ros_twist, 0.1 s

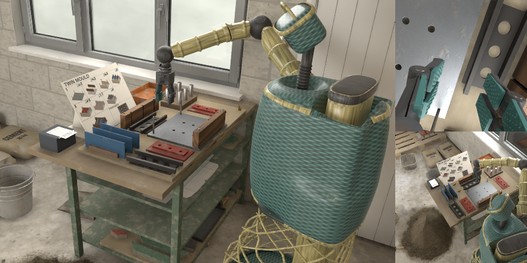R 798 -98 904, -1 0 -100, 98 21 -1, 56. Base. Camera -481 1338 1654, 54 -72 -43, -79 -61 5

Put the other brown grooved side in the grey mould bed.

twist: {linear: {x: 0.229, y: 0.052, z: -0.003}, angular: {x: 0.00, y: 0.00, z: 0.00}}
gripper: {position: 0.056}
cmd_vel: {linear: {x: 0.000, y: 0.000}, angular: {z: 0.00}}
